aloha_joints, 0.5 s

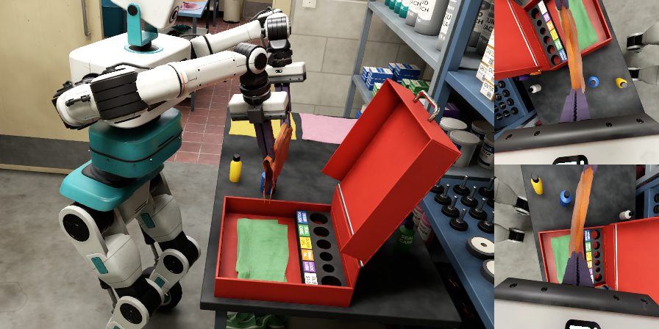R joints 120 32 -98 100 -71 79 -32, 480 -72 242, 22 19 -96, 96 13 24, 2. L joints 115 40 -89 110 -78 89 -13, 452 129 244, 25 -9 -96, -96 -12 -24, 2. Torso joints 326. Base. Camera 768 -988 780, -30 81 -51, 91 40 9
[2.014, 0.704, -1.559, 1.912, -1.360, 1.559, -0.232, 0.02, 2.089, 0.553, -1.715, 1.737, -1.246, 1.373, -0.550, 0.02, 0.326, 0.000, 0.000, 0.000]

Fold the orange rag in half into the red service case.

[2.039, 0.442, -1.615, 1.808, -1.456, 1.521, 0.066, 0.00, 2.020, 0.700, -1.705, 1.645, -1.296, 1.353, -0.941, 0.02, 0.326, 0.000, 0.000, 0.000]
